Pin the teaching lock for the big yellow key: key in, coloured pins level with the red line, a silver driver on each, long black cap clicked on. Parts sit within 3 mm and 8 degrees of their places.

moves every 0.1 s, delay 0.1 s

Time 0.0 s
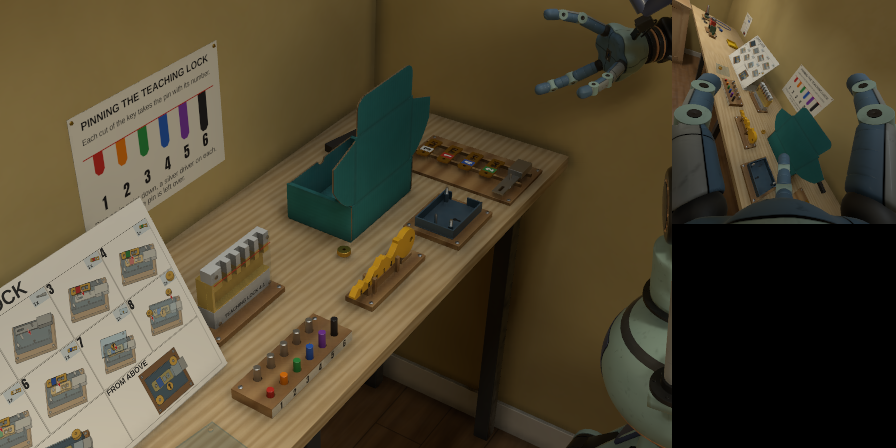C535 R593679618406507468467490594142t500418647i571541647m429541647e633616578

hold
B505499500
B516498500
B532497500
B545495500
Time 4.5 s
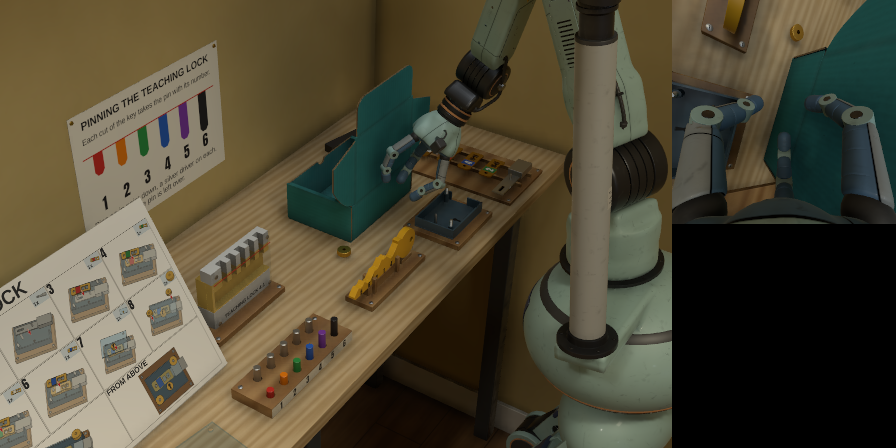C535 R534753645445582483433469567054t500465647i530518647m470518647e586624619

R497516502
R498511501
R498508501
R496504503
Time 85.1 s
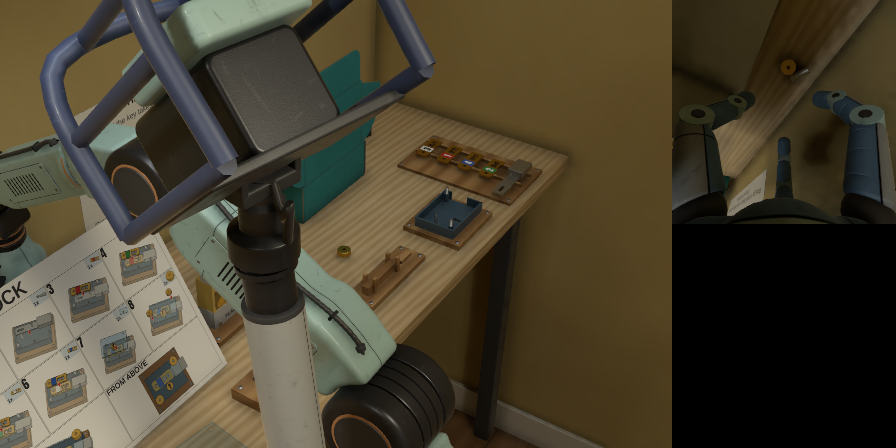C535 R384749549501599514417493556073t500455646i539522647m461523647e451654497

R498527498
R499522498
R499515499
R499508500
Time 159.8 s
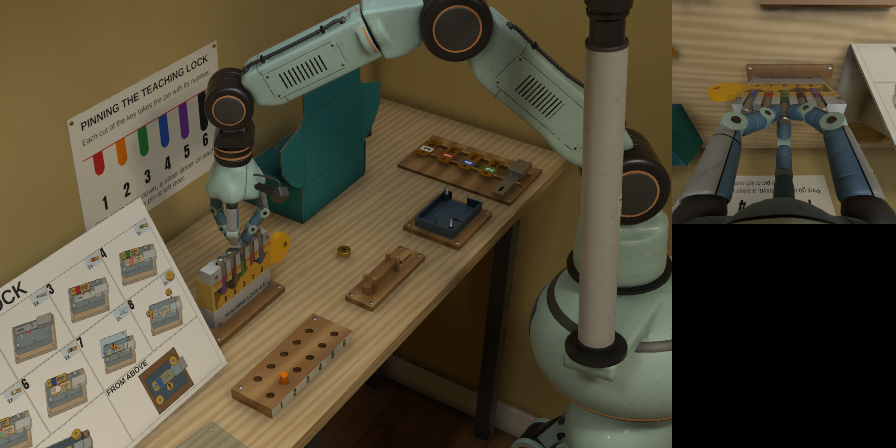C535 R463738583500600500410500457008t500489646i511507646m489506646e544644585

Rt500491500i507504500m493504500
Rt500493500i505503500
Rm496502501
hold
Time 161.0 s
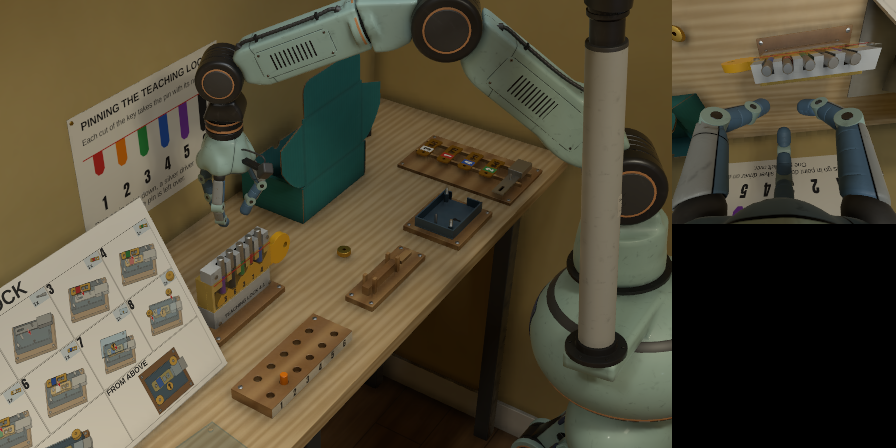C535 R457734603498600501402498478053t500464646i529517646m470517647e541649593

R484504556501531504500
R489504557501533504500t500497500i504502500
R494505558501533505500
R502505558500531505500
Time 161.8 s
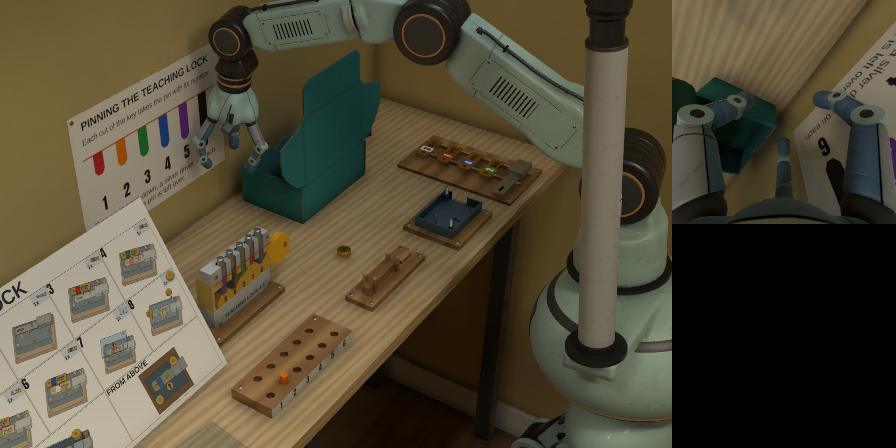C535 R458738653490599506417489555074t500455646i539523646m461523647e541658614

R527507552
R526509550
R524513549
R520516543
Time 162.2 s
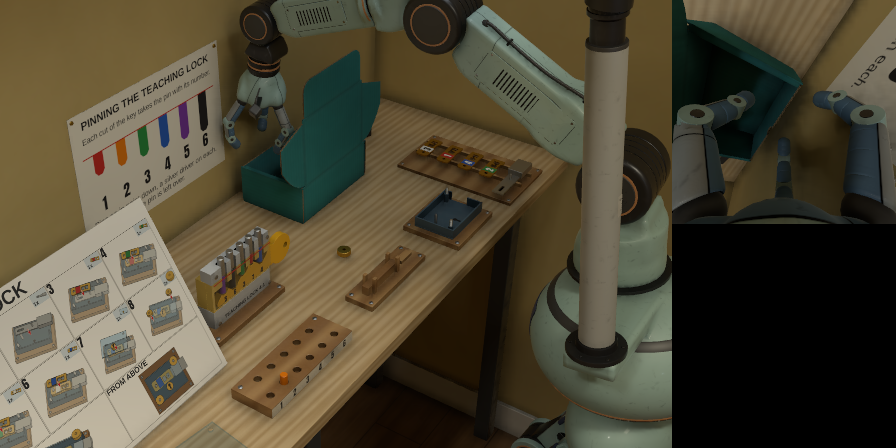C535 R469743675490599507418488556074t500455646i539523646m461523647e546660625

R515516533
R511514523
R507510514
R504505506
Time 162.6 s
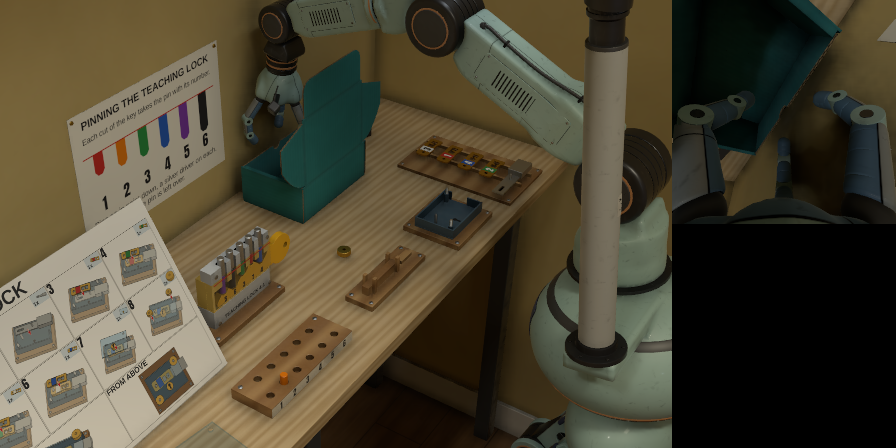C535 R474748685490599507418488556074t500455646i539523646m461523647e547664630

hold
hold
hold
hold
R501505501
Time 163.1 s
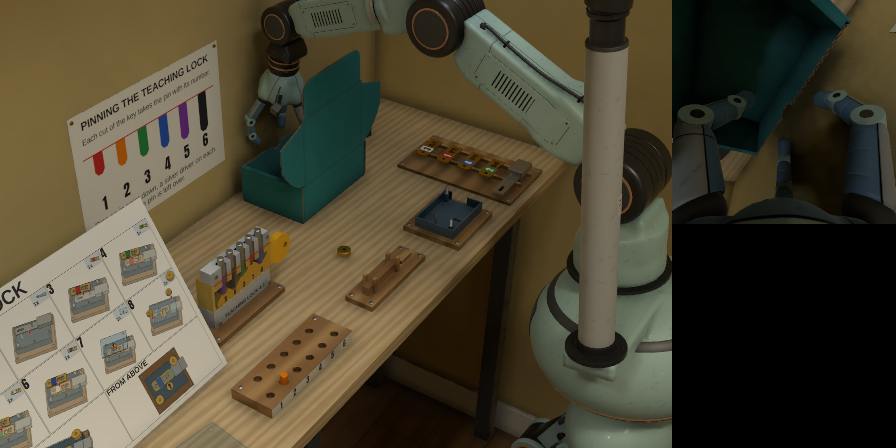C535 R475749686490599507418488556074t500455646i539523646m461523647e547665631

R502511502500499501500
R501515502
R500515501
R500514500
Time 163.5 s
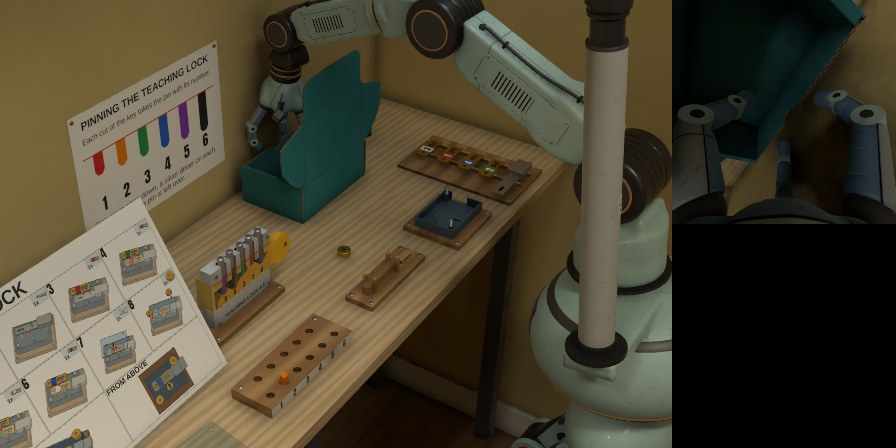C535 R475754687489599507418487555074t500455646i539523646m461523647e547666632

R501511500
R503507498
R506502496
R509499494
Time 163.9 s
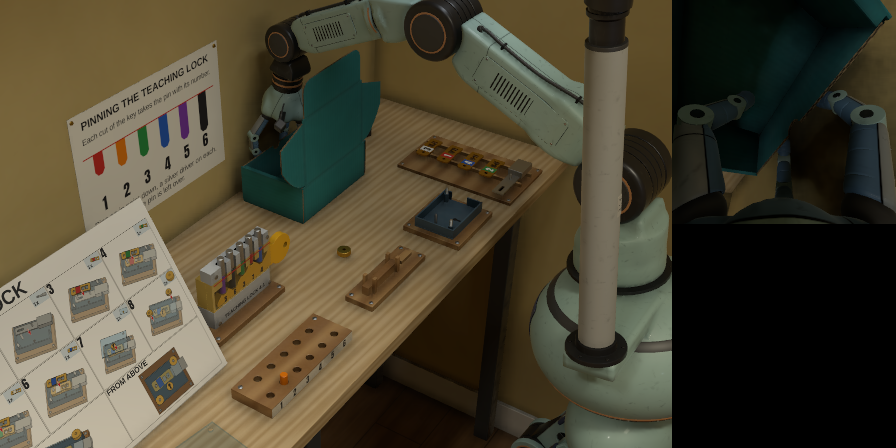C535 R477758686489599507418487555074t500455646i539523646m461523647e547666632

R512499492
R516500490
R519500487
R521499486
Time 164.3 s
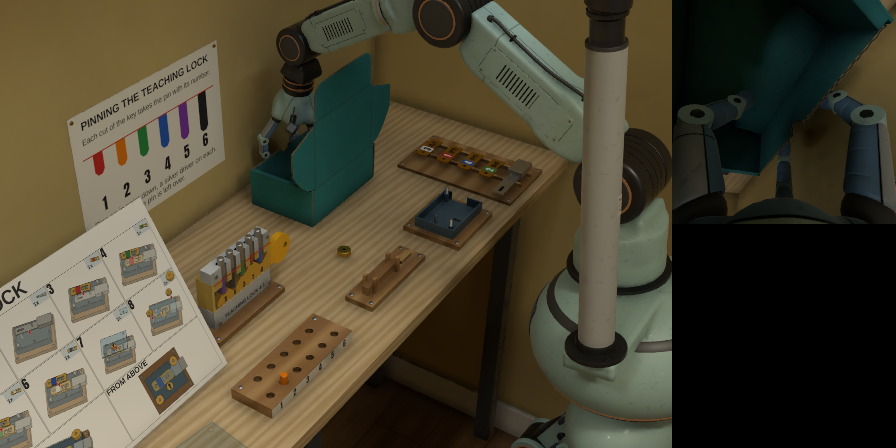C535 R482758682489599507418487555074t500455646i539523646m461523647e550660630

R522499485
R522500485
R522500486
R520500487
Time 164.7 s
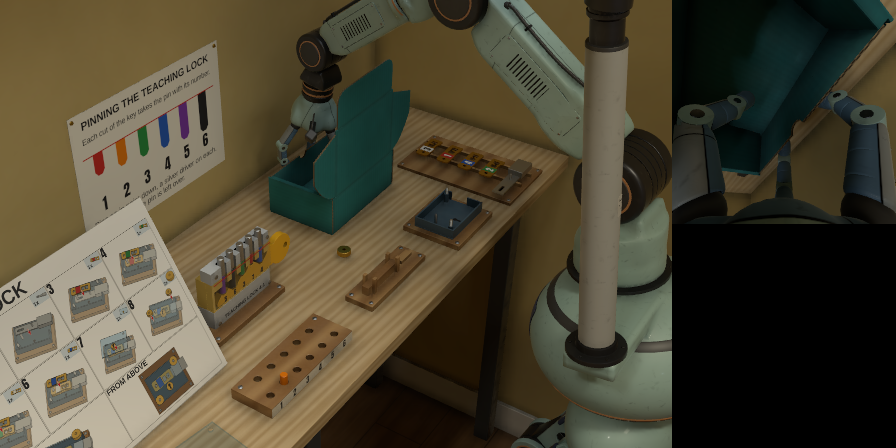C535 R493758675489599507418487555075t500455646i539523646m461523647e556649625

R517500489
R512500492
R509500494
hold
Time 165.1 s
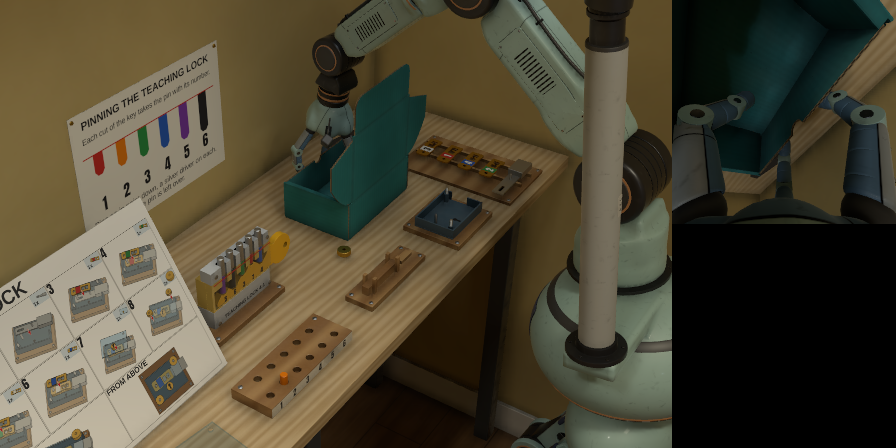C535 R498758671489599507418487555075t500455646i539523646m461523647e559645623

hold
R500499500
hold
R500500500
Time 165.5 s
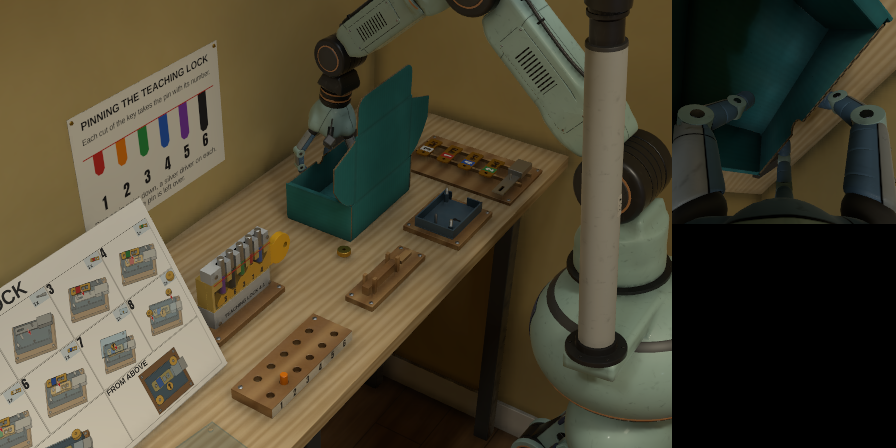C535 R499758671489599507418487555075t500455646i539523646m461523647e559644623

hold
R499496501
R498488501
R497478504500501500500t500512500i490494500m510494500
R497469509500502499500
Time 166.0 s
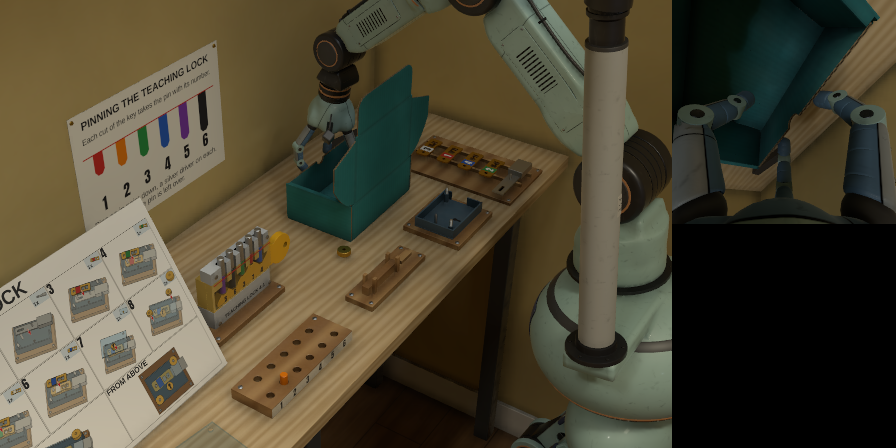C535 R498752672489599507418487556072t500457646i538522646m462522647e561642622

R501466520501503498500t500512500i490494500m510494500
R506468535501505498500t500503499i495497499m505497499
R510476547501506498500t500512497i484491495m516491495
R513485554502507497500t500504499i495497499m505497499
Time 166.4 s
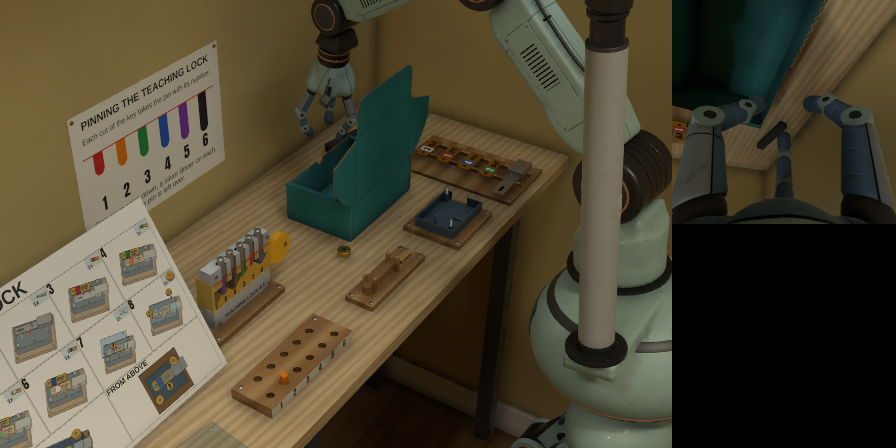C535 R500740683492599508421489560050t500467646i529516646m471517646e563642624

R513498555502508497500t500513496i485491494m515491494
R513511554502508497500t500496502i506503503m495503503
R512524549503507498500
R510533543503506498500m491505504
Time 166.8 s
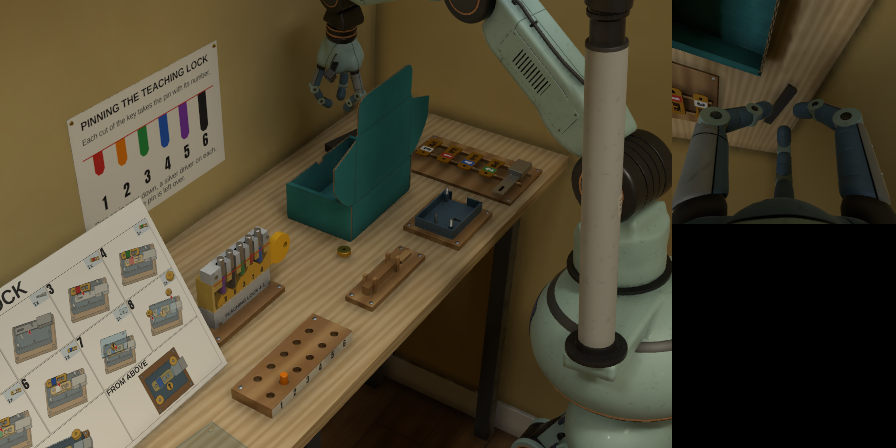C535 R506741706498599511428491569031t500475645i520511644m480512644e562652635

R507537533502504499500
R504537522502502499500m498501500
R502530512
R501521505
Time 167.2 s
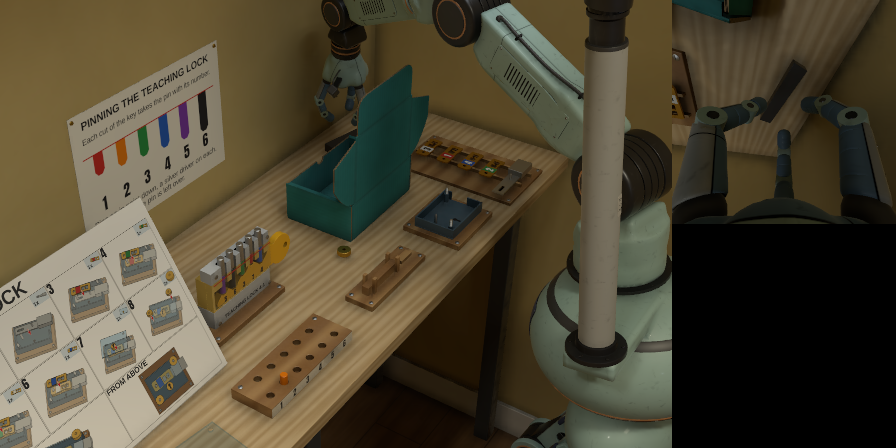C535 R509756719501599513432491572045t500469647i527515647m473515647e560667645

R500513502
hold
R500501500
hold
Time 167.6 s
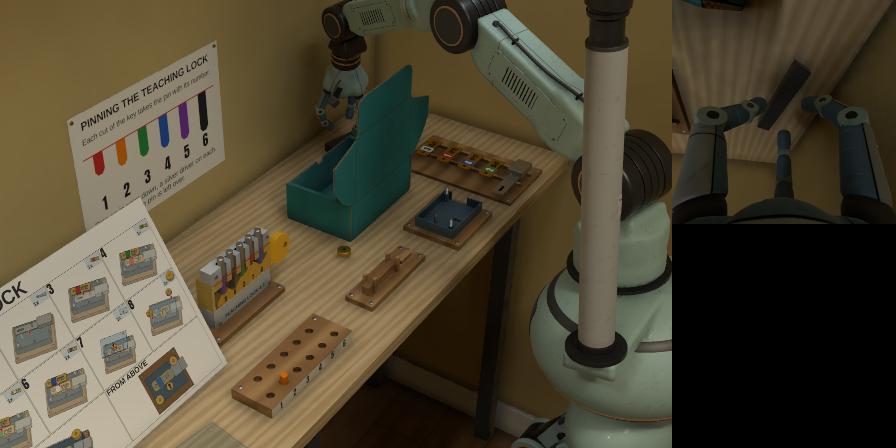C535 R509761720501599514431490572045t500469647i527515647m473516647e559671647

hold
hold
R501505503
R502510505
R502516505
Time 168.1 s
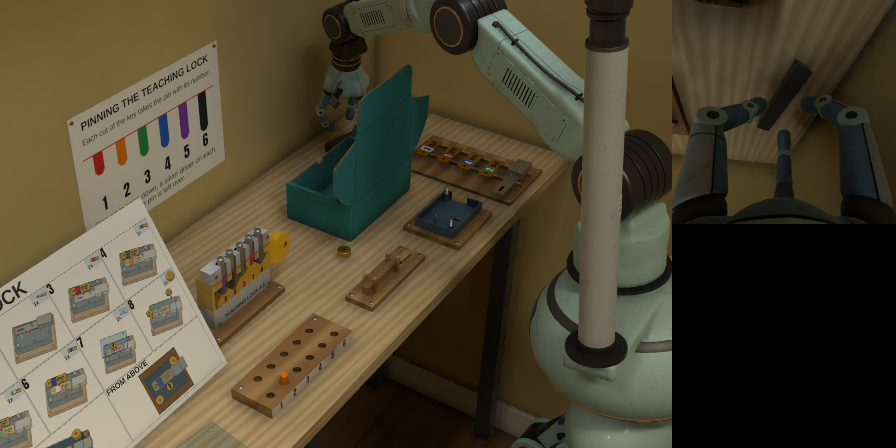C535 R509762721500599514432490572045t500469647i527515647m473516647e559671647

R501518505
R501516503
R501512501t500505500i495497500m504497500
R500506501
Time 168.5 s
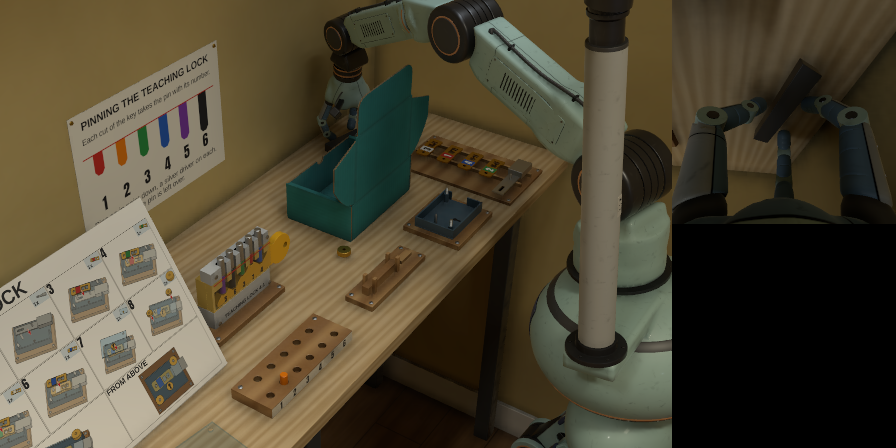C535 R510769723501599514431490572045t500469647i527515647m473516647e558676649

Rt500505500i495497500m505497500
R500501500t500505500i495497500m505498500
Rt500505500i495497500m505498500
Rt500505500i495497500m505497500
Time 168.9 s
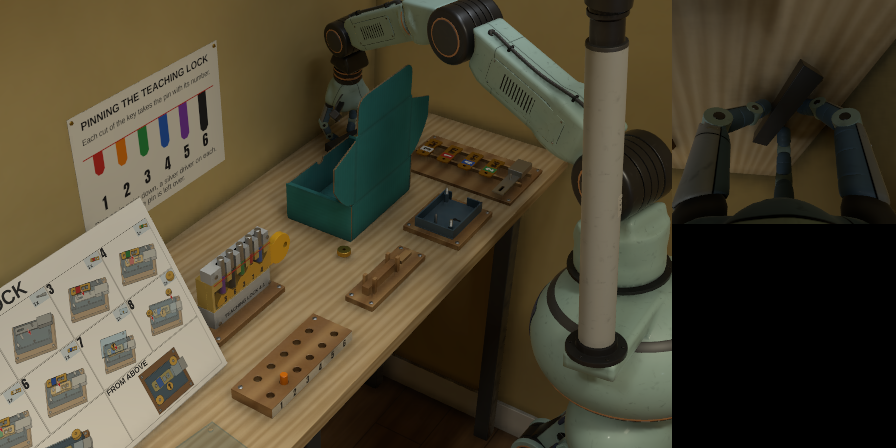C535 R510770723500599514431490572033t500475647i521512647m478513647e558677650

Rt500499500i499500500m505497500
Ri500500499m505496499
Rm506496499
Rm506496499
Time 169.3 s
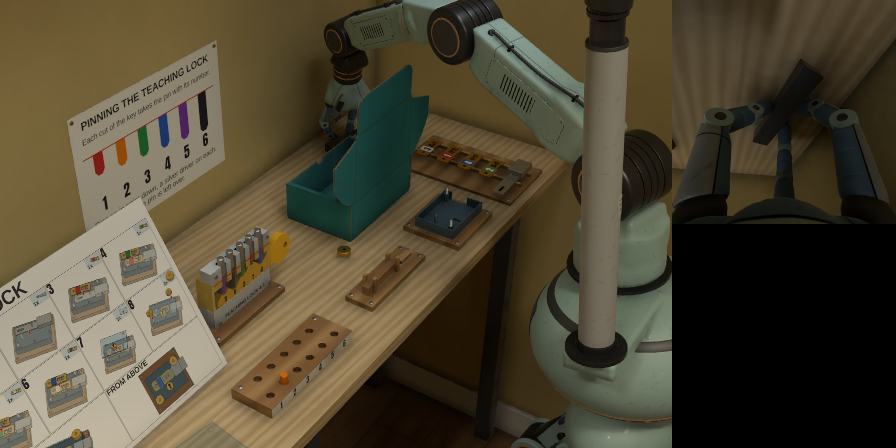C535 R510770723500599514431490572029t500475647i520512647m482511647e558677650

Rm503497500
Rt500511496i487492494m512491493
Rt500521490i475485485m523485483
Rt500529485i468481477m531480474
